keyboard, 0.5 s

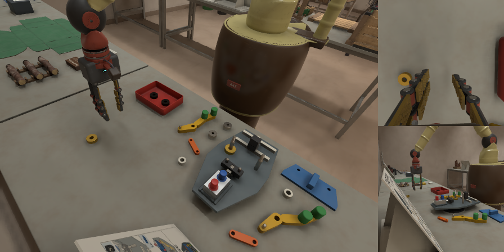R -218 433 501, 1 100 0, 69 -1 73, 45. Base. Camera 504, 6 70 71, 100 -8 0

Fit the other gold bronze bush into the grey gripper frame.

> a46 f22 s67
